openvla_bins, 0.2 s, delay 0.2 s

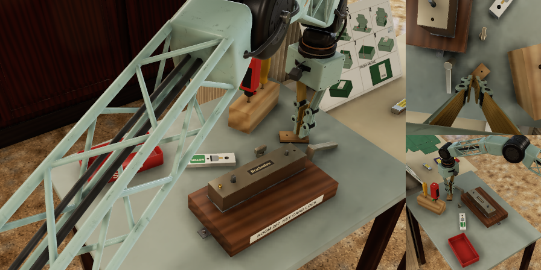R 276 -20 1195, 0 78 63, -56 -52 64, 7. Base. Camera 778, 0 -78 -63

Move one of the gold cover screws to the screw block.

128 128 128 128 128 128 31 128 128 128
